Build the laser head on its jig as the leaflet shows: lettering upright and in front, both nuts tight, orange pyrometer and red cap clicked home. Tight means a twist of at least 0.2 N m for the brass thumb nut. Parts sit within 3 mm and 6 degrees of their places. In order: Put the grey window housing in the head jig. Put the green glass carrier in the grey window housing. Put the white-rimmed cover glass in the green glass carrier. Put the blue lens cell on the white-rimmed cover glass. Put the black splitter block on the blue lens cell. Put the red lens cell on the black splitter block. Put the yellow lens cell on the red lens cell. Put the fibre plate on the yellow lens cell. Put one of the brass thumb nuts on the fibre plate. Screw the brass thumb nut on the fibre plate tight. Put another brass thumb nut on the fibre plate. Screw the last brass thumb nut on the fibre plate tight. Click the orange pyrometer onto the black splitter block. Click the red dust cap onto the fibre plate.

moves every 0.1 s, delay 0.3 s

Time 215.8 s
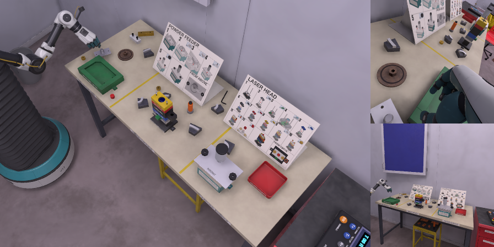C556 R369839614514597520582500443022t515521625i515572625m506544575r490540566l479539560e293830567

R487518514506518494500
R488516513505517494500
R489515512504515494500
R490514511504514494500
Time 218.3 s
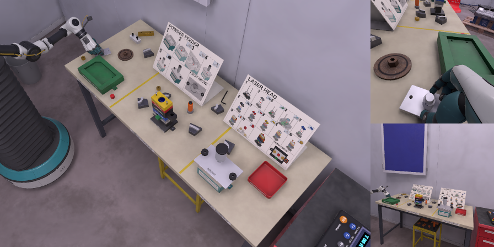C556 R369868631542588520543500410018t515524625i515570626m506544575r490540566l479539560e285824585

Rt499502500i500494500
Rt500504498i501495498m500500499l500500499
Rt501511496i502489496m500500497r500500498l500500498
Rt502518494i503484494r500500497l501500497
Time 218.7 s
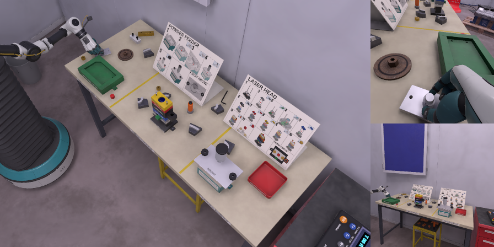C556 R369867631542588520543500410010t515529625i515565626m506544575r490540566l479539560e285824585

Ri502484495m500500497
Rm500500497r500500497l501501497
Rm500500497r500500497
Rm500500497l500500498
Rm500500497r500500497l500500498
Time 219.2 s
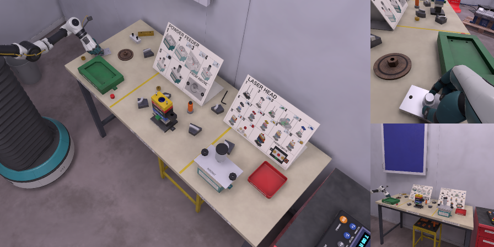C556 R369868631542589520543500410008t515530624i515564625m506544571r490540563l479539557e284824585

hold
Rm500500497r500501497l500501498
R499492499
R499482499m500500497l500501498
R499468499500499500500m500500497r499501498
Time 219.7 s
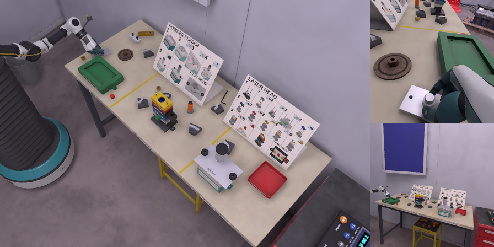C556 R369868631542588520543500410008t515530624i515564625m507544567r491540559l479540554e284824585

R499457499500497500500
R499449498500493500500
R500445496500488499500
R501444495500484499500m500501500r500502499l500501499
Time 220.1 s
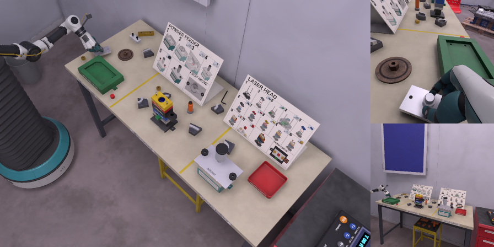C556 R369860631542589520544500410008t515530624i515564625m507544563r490541557l478541552e285824584

R501444494500483500500
R501443495500483500500
R501443495500483500500
R501444495500483500500
